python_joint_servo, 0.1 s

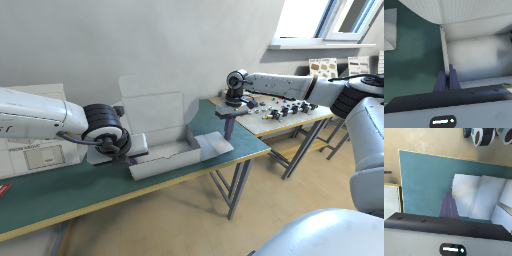R joints 119 67 -118 89 -79 90 -149, 463 -439 20, 0 -1 -100, 20 98 -1, 0. L joints 134 -2 -131 97 -73 43 76, 514 -32 31, 44 -8 -89, -20 -98 -1, 9. Torso joints 195. Base. Head -32 33. Camera 144 -47 384, 71 -44 -55, -53 -85 0
right.servo_j([2.079, 1.161, -2.063, 1.552, -1.380, 1.563, -2.597])
right.gripper.move(0.000)
left.servo_j([2.330, -0.038, -2.293, 1.697, -1.273, 0.749, 1.323])
left.gripper.move(0.009)
torso.move(0.195)
base.move(0.000, 0.000, 0.000)
head.move(-0.554, 0.581)

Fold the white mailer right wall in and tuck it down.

right.servo_j([2.101, 1.142, -2.038, 1.541, -1.352, 1.602, -2.591])
left.servo_j([2.316, -0.049, -2.309, 1.698, -1.289, 0.728, 1.342])
left.gripper.move(0.000)
